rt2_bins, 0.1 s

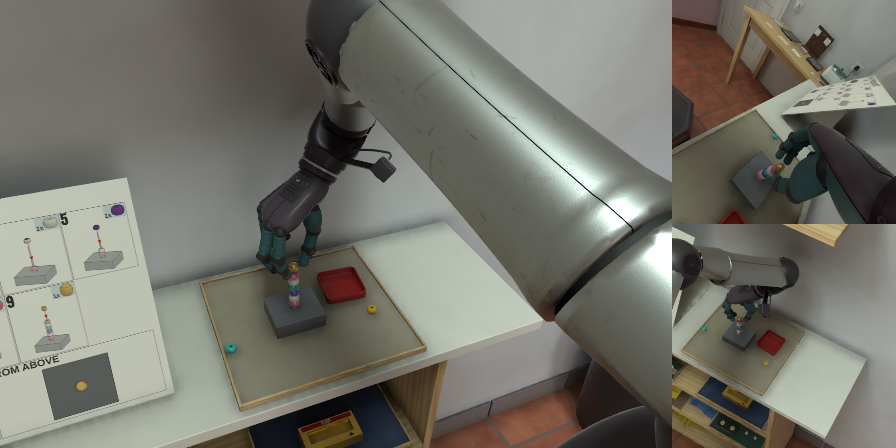R 618 -62 118, 0 0 -100, -10 99 0, 21, tips 15 29 124, 24 65 125, 6 65 125, -10 40 65, -22 39 59. Camera 70 244 630, 67 -47 -57, -56 -83 2

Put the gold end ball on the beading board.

0 128 128 128 128 128 88 199 128 128 128 128 128 128 128 128 128 128 128 128 128 128 128
